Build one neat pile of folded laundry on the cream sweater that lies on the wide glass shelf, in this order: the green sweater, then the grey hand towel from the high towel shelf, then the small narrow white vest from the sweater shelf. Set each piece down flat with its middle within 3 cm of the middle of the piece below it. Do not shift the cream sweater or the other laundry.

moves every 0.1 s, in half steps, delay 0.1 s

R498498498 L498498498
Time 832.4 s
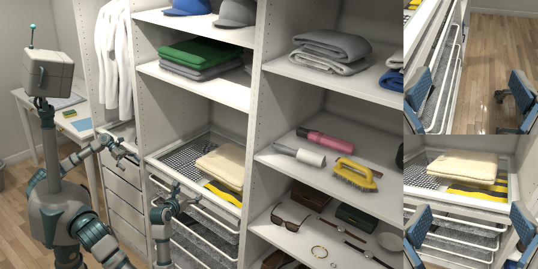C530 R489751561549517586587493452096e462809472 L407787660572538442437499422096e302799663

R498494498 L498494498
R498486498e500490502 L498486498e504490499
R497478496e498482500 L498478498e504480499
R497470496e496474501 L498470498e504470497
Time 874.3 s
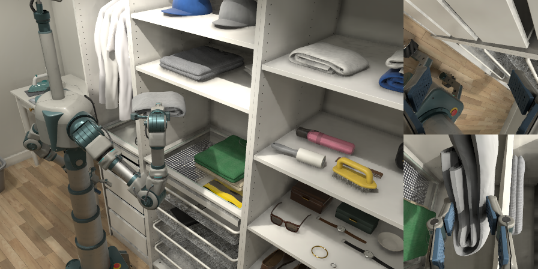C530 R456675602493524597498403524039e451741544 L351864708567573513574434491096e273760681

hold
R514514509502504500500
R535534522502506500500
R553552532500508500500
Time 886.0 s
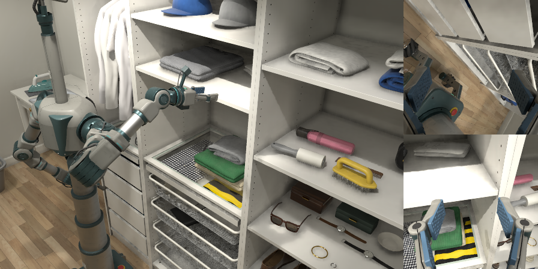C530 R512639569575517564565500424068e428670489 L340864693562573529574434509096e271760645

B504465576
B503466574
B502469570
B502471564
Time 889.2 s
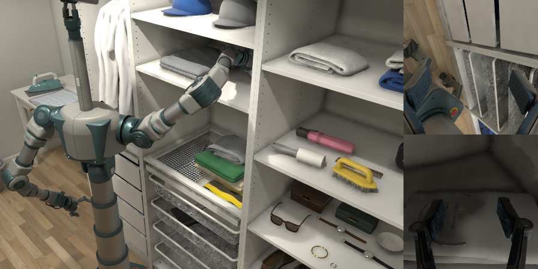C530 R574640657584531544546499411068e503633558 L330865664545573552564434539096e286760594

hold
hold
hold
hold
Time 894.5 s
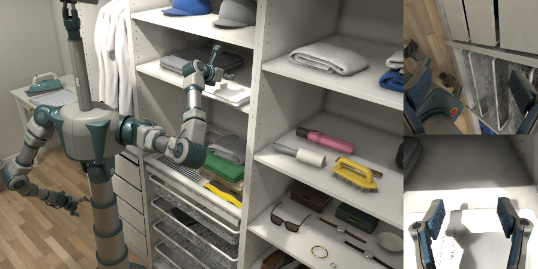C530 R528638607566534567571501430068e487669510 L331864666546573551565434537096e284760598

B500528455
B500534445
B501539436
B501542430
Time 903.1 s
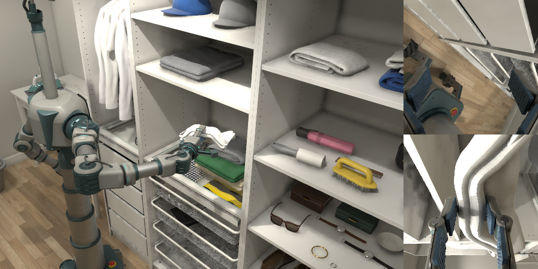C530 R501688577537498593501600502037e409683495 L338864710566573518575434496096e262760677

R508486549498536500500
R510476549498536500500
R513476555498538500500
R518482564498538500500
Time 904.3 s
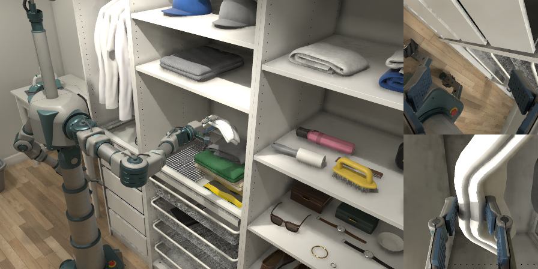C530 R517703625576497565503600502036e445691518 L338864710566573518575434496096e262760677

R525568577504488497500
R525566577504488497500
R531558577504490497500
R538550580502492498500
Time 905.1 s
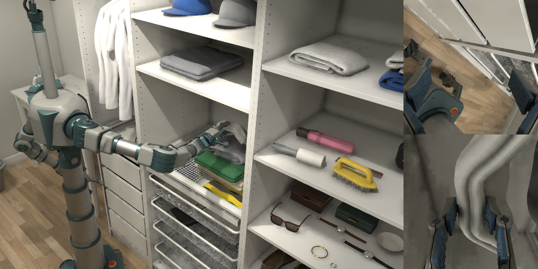C530 R535724658567491574506600506036e463701549 L338864710566573518575434496096e261760677

R557496564e518514590
R542496549502502498500e510514573
R521496524
R505496505
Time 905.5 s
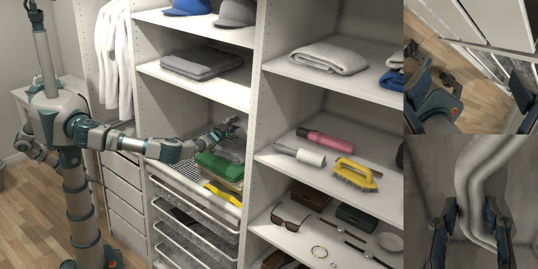C530 R546725671568490573508599507036e467704569 L338865710566573518575434496096e261760677

hold
hold
hold
hold
hold
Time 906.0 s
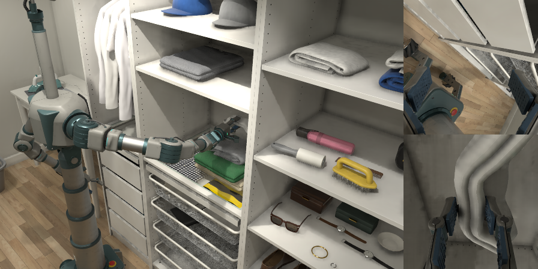C530 R547725671568490573507599507036e467704569 L338864710566573518575434496096e261760677

R500494498
hold
hold
R496496499
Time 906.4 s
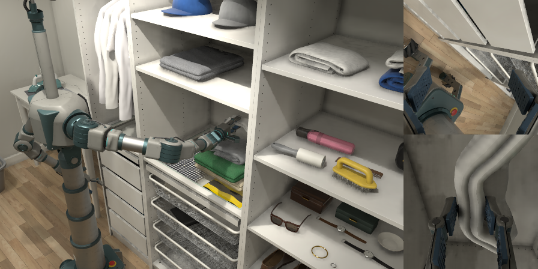C530 R547725671568490573507599507036e467704569 L338864710566573518575434496096e261760677

hold
R493506497498500502500
R490522492495498505500
R485536485490498510500
R477546478486500513500
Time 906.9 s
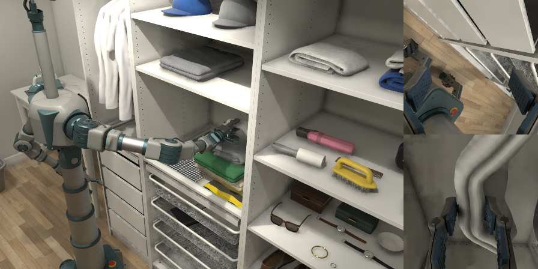C530 R546730669568496573503600503036e467705567 L338865710566573518575434496096e261760677

R470546471486500513500
R465542466486500513500
R467534466485500515500
R470530469483500516500
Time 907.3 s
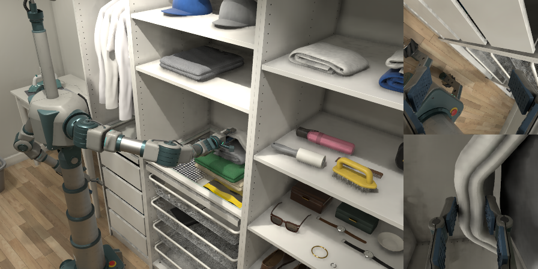C530 R539740662568511573492599492036e466702559 L338864710566573518575434496096e261760677

R473526475483498516500
R478520480483498516500
R485516485486500513500
R490514490492502510500
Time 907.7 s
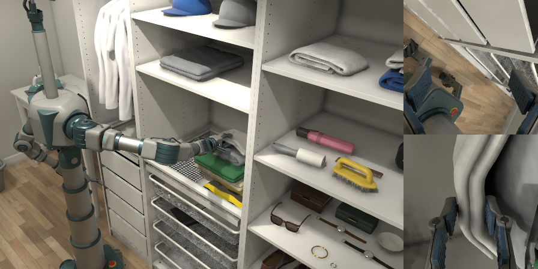C530 R535745658565525572483597482036e466697556 L338865710566573518575434496096e261760677

hold
hold
hold
hold
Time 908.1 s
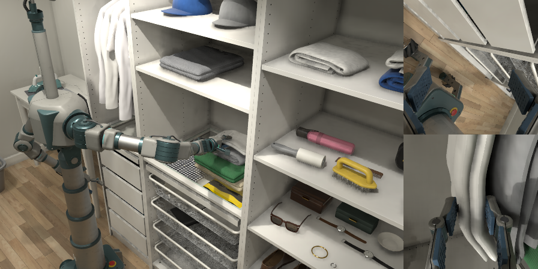C530 R535746658565527571481596480036e466695556 L338865710566573518575434496096e261760677

R500492498498500500510
R500490498498500500519
R498488500
R493490497498500502509
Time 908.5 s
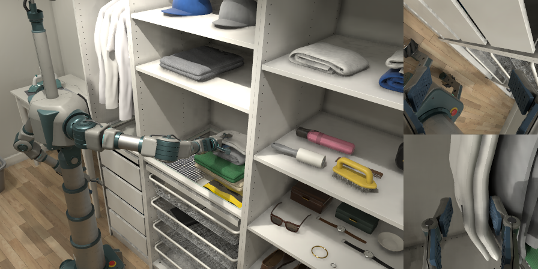C530 R535745658565528570481596479056e466694556 L338864710566573518575434496096e261760677

R485490487e498480490
R475490476
R467492468
R462496463
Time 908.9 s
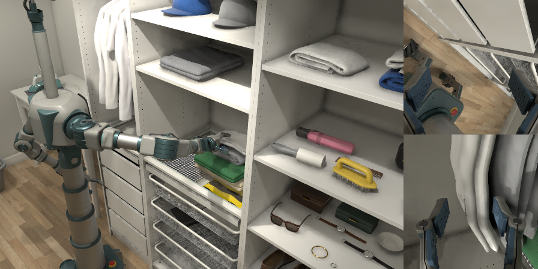C530 R530744653565529570480596479058e465691551 L338865710566573518575434496096e262760677

R462492461
R457490457500500500504
R449482447
R439472436500500500506
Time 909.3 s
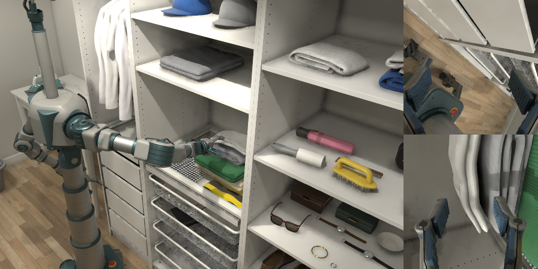C530 R521742643565530570480596479062e460690538 L338865710566573518575434496096e262760677

R434468433
R434468433500498500503
R434468433
R436468435
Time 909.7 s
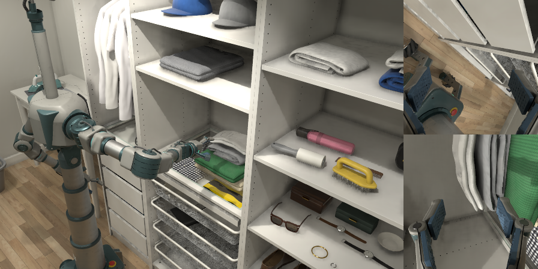C530 R507736628565530570479595478068e447691520 L338864710566573518575434496096e262760677

R444472444
R457478459502500498500
R476486480
R491494496500500500503
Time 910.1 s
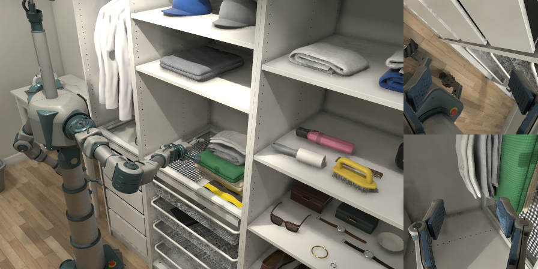C530 R498732618565529570480596479068e436694509 L337864710566573518575434496096e262760677

hold
hold
R498496500
hold
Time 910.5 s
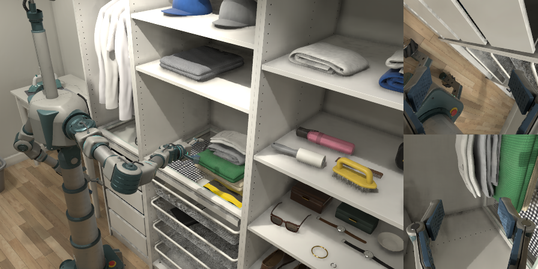C530 R498732618565529570480596479071e436694509 L338864710566573518575434496096e262760677

hold
hold
hold
hold
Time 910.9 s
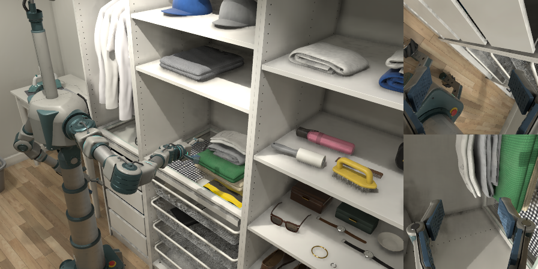C530 R498732618565529570480596479071e436694509 L338864710566573518575434496096e262760677

hold
hold
hold
hold
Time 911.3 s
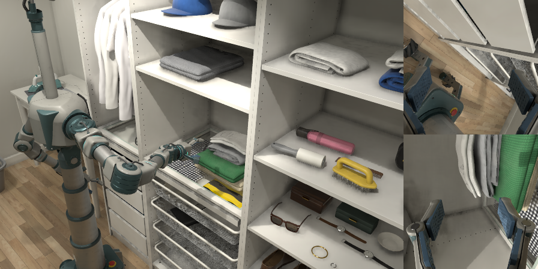C530 R498732618565529570480596479071e436694509 L338864710566573518575434496096e262760677

done
